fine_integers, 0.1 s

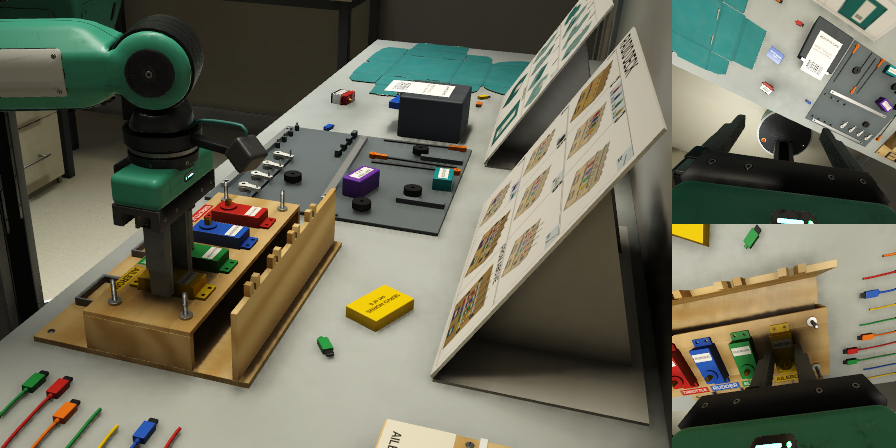R 378 -650 64, 0 0 -100, -29 -96 0, 28. L 562 110 319, 0 0 -100, 0 -100 0, 110. Base. Camera 526 -1298 431, 2 90 -43, 100 0 3
37846,-65037,6360,31058,-4640,-30,2825,56233,11045,31890,-31398,-8,32,11000,0,0,0

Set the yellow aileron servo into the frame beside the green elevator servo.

37800,-65085,6328,31058,-4642,-22,3825,56219,11039,31900,-31408,-9,29,11000,-3,-1,-2
